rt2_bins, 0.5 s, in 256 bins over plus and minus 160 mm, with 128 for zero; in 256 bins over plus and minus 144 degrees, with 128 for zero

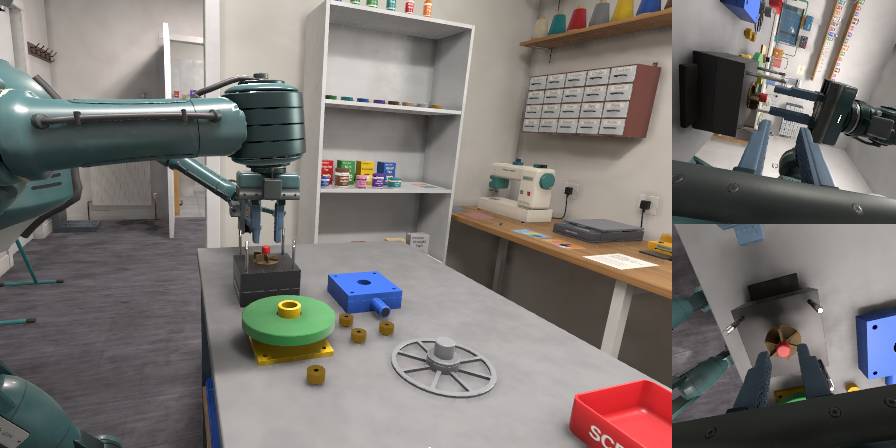R 461 9 118, 0 0 -100, 99 -15 0, 30. L 478 127 127, -15 -99 1, 1 0 100, 30. Base. Camera 203 -714 323, 48 85 -22, 88 -48 6

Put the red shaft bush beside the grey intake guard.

0 128 128 114 128 128 128 186 128 128 128 128 128 128 186 128 128 128
